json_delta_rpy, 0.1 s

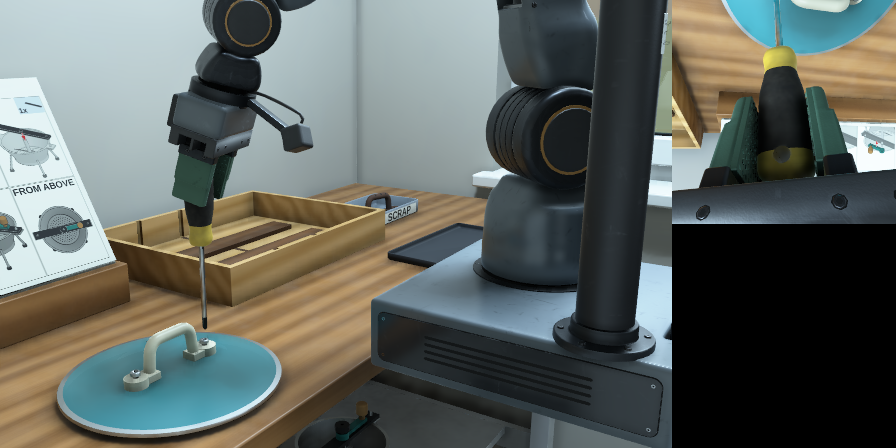R 352 273 217, 29 11 -95, -34 94 0, 32. Base. Camera -207 797 368, 56 -79 -25, -81 -58 -1

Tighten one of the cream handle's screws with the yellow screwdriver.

{"arm": {"position": {"x": 0.6, "y": 0.1, "z": -1.2}, "rotation": {"roll": -0.2, "pitch": 0.0, "yaw": 2.8}, "grip": 0.23}}
